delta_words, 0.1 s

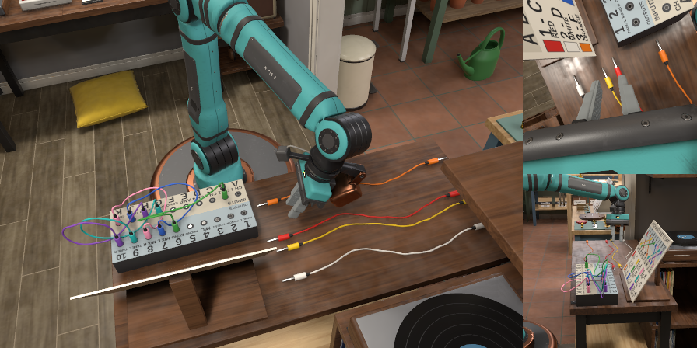R 28 782 603, -43 90 -4, -8 0 100, 25. Camera 1726, -4 74 67, 100 6 0

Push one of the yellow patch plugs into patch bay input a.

R right 26 down 40 near 7 tipnear 1 ccw 8 tipleft 8
